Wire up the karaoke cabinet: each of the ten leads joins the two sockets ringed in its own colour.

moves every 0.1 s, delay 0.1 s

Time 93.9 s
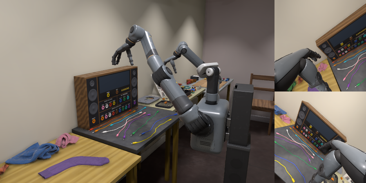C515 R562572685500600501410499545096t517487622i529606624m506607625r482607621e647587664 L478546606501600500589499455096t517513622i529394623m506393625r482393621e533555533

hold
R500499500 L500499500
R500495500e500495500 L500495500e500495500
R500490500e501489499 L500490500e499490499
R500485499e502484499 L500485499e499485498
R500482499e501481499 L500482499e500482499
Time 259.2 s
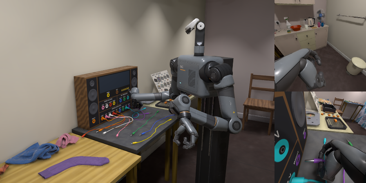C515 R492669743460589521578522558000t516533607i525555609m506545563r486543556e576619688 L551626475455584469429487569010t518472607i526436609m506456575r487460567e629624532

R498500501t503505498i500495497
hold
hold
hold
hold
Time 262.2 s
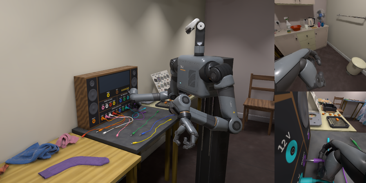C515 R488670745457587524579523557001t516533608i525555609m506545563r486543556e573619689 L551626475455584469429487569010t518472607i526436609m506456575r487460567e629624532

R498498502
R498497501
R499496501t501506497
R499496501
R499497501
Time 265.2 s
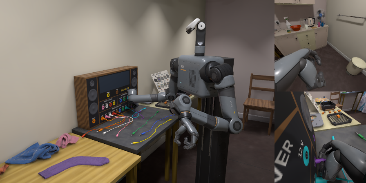C515 R481668750447577536579530553000t512536606i525556610m506545563r486543556e568620686 L551627474455584470429487569010t518472607i526436609m506456575r487460567e629624532

hold
R492501502500501501500
R490501502501502502500
R489501503501502502500
R489501503501502502500e489502494
Re489503492
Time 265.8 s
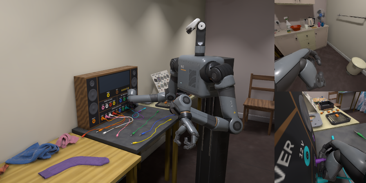C515 R480667750447576538581531550000t511537606i525556610m506545563r486543556e566620685 L551626474455584470429487569010t518472607i526436609m506456575r487460567e629624532

R489501503500500501500
R489501503500500501500
hold
hold
hold
R496500501t510517491i499480485m500500501r500500501
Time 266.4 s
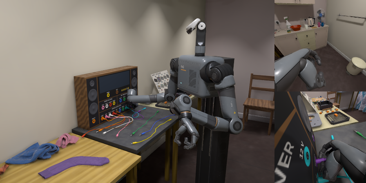C515 R480667750447575540581532549000t510537606i525556610m506545563r486543556e565621683 L551626474455584470429487569010t518472607i526436609m506456575r487460567e629624532

R501500499t507507496i499490492m500499505r500498504
R501500499t506495501i500504497m500499509r500497507
R501499499t506491502i501509499m500501508r500499506
R501497499t504491503i501509500m500501508r500500507
R501496500t503494501i501507501m500500507r500500506 L500500500
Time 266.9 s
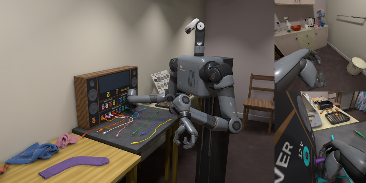C515 R480667750446575539581532550000t514535606i525558608m506543569r487540562e566622682 L551626475455584469429487569010t518472607i526436609m506456575r487460567e629624532

R501493500500498499500t501498500i500502500m500500505r500500506
R502490498499496498500i500499500m500500501
R501489493499495497500m500500498r500499500
R496490486499494496500r500500498
R491494483498494496500r500500497
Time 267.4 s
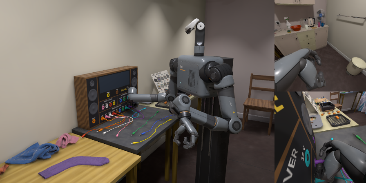C515 R481663749446576536579531553011t518527608i526565609m506544577r487541570e568622683 L551626475455584469429487569010t518472607i526436609m506456575r487460567e629624532

R489500482498493496500
R490505484499493496500
R491509487499494496500
R495511493499495496500
R497512498499495497500
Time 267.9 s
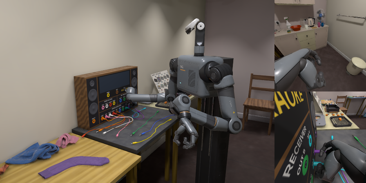C515 R476664739449582527574525562010t518528608i526565609m506544575r487540567e566622681 L551626475455584469429487569010t518472607i526436609m506456575r487460567e629624532

R499510500499496498500
R500507501500498499500
R500503501500499500500
hold
R500501501
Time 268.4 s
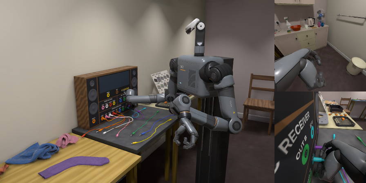C515 R475668738450583524571523566010t518528608i525564609m506544575r487540567e566622682 L551626475455584469429487569010t518472607i526436609m506456575r487460567e629624532

Rt500502500i500498500
Rt500505500i500495500
hold
Ri500495500
Rt500502500i500500501
Rt500502500i500501500
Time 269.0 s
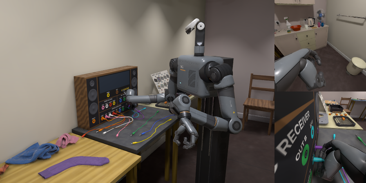C515 R475668739450583524571523566003t518532608i525559609m506544575r487540567e566622682 L551626475455584469429487569010t518472607i526436609m506456575r487460567e629624532

Rt500498499i500499499
Rt500505497i499492496m500500499r500500499
Rt501509495i499488494m500500497r500500497
hold
Rt501509496m500500497r500500497
Rt502511496i499489494m500500497r500500497
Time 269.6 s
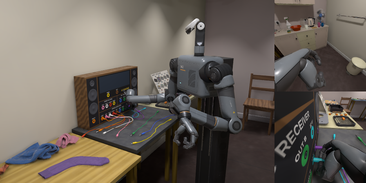C515 R475668739450583524571524566000t517534606i525557608m506544572r487540564e566622682 L551626475455584469429487569010t518472607i526436609m506456575r487460567e629624532

R499500499t502513494i499487492m500500497r500500497
Rt503515493i499485491m500500497r500500497
Rt503517491i499483489m500500497r500500497
Rt504520489i499480486m500500497
R500500498m500500497r500501498
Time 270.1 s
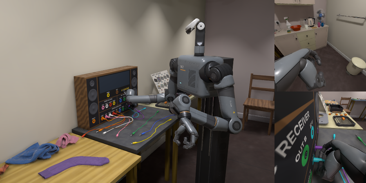C515 R475668739450583524571524566000t517535607i525557609m506544567r487540559e566622682 L551626475455584469429487569010t518472607i526436609m506456575r487460567e629624532

R502500497t504520488i498479485m500500497r500501498
R503500497m500501498
R504500496
Rm500501499r500501499
hold
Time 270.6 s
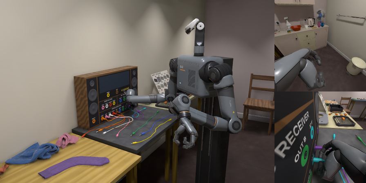C515 R476668739450583524571524566000t517535607i525557609m506545564r487541557e567622682 L550626475455584469429487569010t518472607i526436609m506456575r487460567e629624532

R504500496
hold
Rt503516491i499483489
R502500498t501506498i500494497
R501500500t500499500i500501500
R500499500
Rt500498500i500502500
R500498501t500498499i500502499
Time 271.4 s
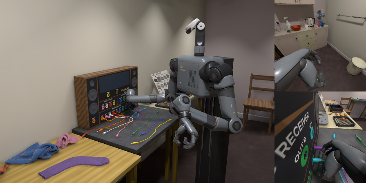C515 R476668739450583524571524566002t517534608i525558610m506545563r486542556e566622682 L551626475455584469429487569010t518472607i526436609m506456575r487460567e629624532

R500496500t500494499i500506499m500499502r500499502
R503492498i501506500m500499505r500499505
R507488496t500497500m500500506r500499505
R514485491500497500500m500500506r500499506
R522484486500494499500m500500506r500499505
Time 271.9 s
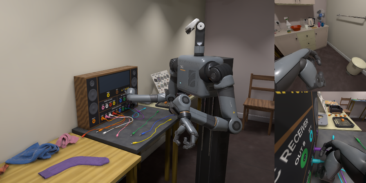C515 R477664738450583524571524567010t517528607i526565609m506544568r487541561e568622682 L551626475455584469429487569010t518472607i526436609m506456575r487460567e629624532

R529484481501489499500m500499505r500499504e542498499
R533486477501485498500e550495500
R530490471502483497500r500500501e548493497
R522493465503482498500m500500501e542491497
R514495461504482498500e536488502
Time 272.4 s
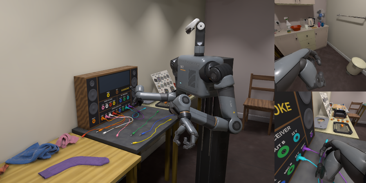C515 R492657726449585514555520581010t517528607i526565609m506543574r487540566e591621680 L551626475455584469429487569010t518472607i526436609m506456575r487460567e629624532

R509498459505483497500e528488503
R505499458505483498500e521490502
R502500457504482499500e516492501
R499501457504482499500e512493502
R498501457504482499500e508494504
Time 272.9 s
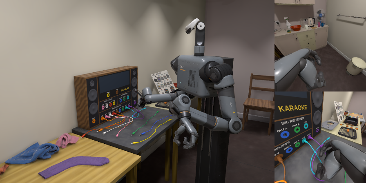C515 R497655703449586505525510596010t517528607i526565609m506544575r487540566e605615681 L551627475455584469429487569010t518472607i526436609m506456575r487460567e629624532

R498502457503483499500e507494505
R498501457502482499500e505495505
R499501458501482499500e503496506
R499502457500482499500e501497507
R498501457499482499500e498498507
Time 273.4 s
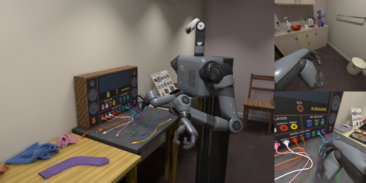C515 R497656678451587493491503600010t517528607i526565609m506544575r487540566e608612684 L551627475455584469429487569010t518472607i526436609m506456575r487460567e629624532

R497501457498482499500e495499506
R498501458497482498500e493501506
R498501457497482497500e490502505
R498501457498482497500e487504504
R498503457498482497500e485505503
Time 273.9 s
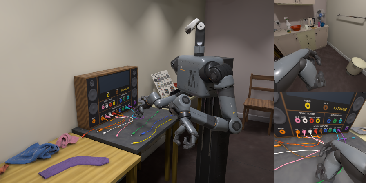C515 R497657653460588475458507591010t517528607i526565609m506544575r487540566e605613687 L551626475455584469429487569010t518472607i526436609m506456575r487460567e629624532

R497507458498482497500e483506503
R497511460498482497500e482506502
R498519467499483498500e484505503
R499526475500485499500e487503504
R500525487500492500500e492501502
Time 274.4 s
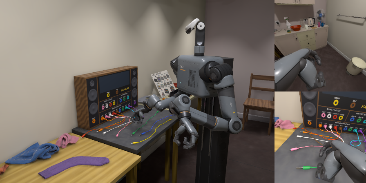C515 R496661632474589462433511573010t517528607i526565609m506544575r487540566e596616688 L551626475455584469429487569010t518472607i526436609m506456575r487460567e629624532

R500519497500498500500
R501513500
R500507500
R500504501
hold
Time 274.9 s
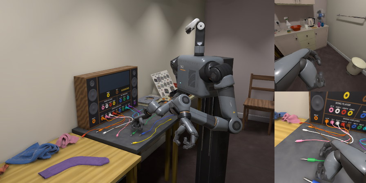C515 R496672627478589460426511566010t517528607i526565609m506544575r487540566e593617688 L551626475455584469429487569010t518472607i526436609m506456575r487460567e629624532

hold
R500500500
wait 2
R496502496500499500500
R492504492500497500500
R490508491500497500500
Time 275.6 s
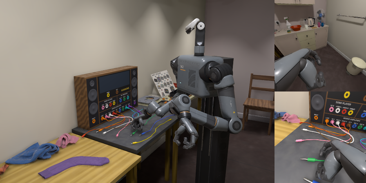C515 R496673627479589460426511566010t517528607i526565609m506544575r487540566e593617687 L551626475455584469429487569010t518472607i526436609m506456575r487460567e629624533

R490510492500497500500
R494512495
R498512499500498500500
R500507500
hold
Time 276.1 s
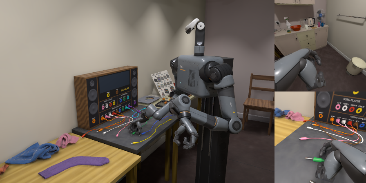C515 R492678623481589459422511562010t517528607i526565609m506544575r487540566e588619685 L551626475455584469429487569010t518472607i526436609m506456575r487460567e629624532

hold
Rt501502500i500497500
Rt501504500i500495500
hold
Ri500496501
Ri500496501
